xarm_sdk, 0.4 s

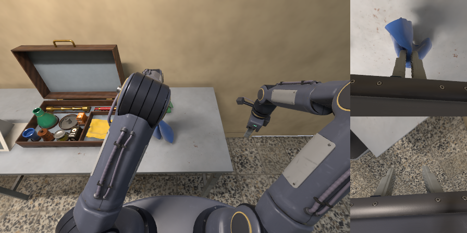R 448 -337 192, 0 0 -100, 87 -50 0, 50. L 547 84 187, 0 0 -100, 0 -100 0, 9. Base. Head 0 52. Camera 49 -1 800, 62 0 -79, 0 -100 0
right.set_servo_cartesian([448.0, -337.4, 192.0, -179.9, 0.2, 60.1])
right.set_gripper_position(383)
left.set_servo_cartesian([546.7, 84.5, 186.5, 179.9, 0.1, 0.0])
left.set_gripper_position(72)
base.move(0.0, 0.0, 0.0)
head.move(0.0, 51.6)

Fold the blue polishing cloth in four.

right.set_servo_cartesian([448.0, -337.6, 192.0, -179.9, 0.2, 60.1])
left.set_servo_cartesian([559.5, 137.4, 186.2, 180.0, 0.2, 0.4])
left.set_gripper_position(42)
base.move(0.0, -0.1, 0.0)
